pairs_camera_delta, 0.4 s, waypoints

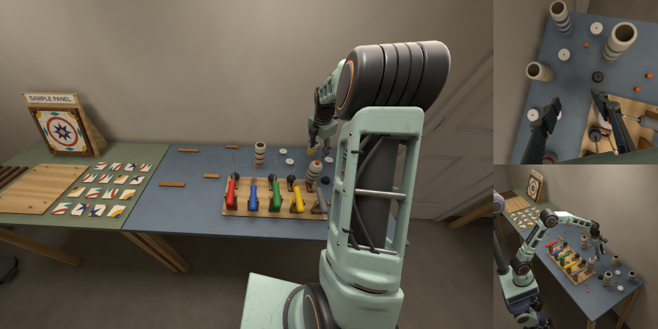R 331 -71 762, 25 54 80, 43 68 -60, 67. Base. Camera 675, 0 -70 -72

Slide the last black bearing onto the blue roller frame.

position x=+72 y=+96 z=+33 rotation rx=-3.5 ry=+16.1 rz=+22.9 | base forward=+0 left=+0 turn_left=+0.0
